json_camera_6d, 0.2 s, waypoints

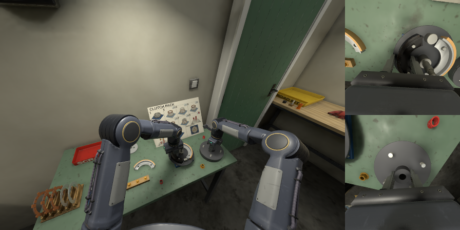R 275 231 799, 0 81 59, 70 -42 57, 41. L 6 261 742, 0 80 59, 92 -23 31, 42. Base. Camera 705, 0 -80 -59
{"right": {"position": [0.275, 0.231, 0.799], "rotation": [-0.713, -0.412, 0.568, 0.701, -0.424, 0.573], "gripper": 0.041}, "left": {"position": [0.006, 0.261, 0.742], "rotation": [-0.386, -0.549, 0.741, 0.922, -0.228, 0.312], "gripper": 0.042}, "base": [0.000, 0.000, 0.000]}

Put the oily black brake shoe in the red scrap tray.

{"right": {"position": [0.275, 0.228, 0.797], "rotation": [-0.713, -0.412, 0.567, 0.701, -0.423, 0.574], "gripper": 0.031}, "left": {"position": [0.006, 0.260, 0.741], "rotation": [-0.386, -0.549, 0.741, 0.922, -0.227, 0.313], "gripper": 0.002}, "base": [0.000, 0.000, 0.000]}
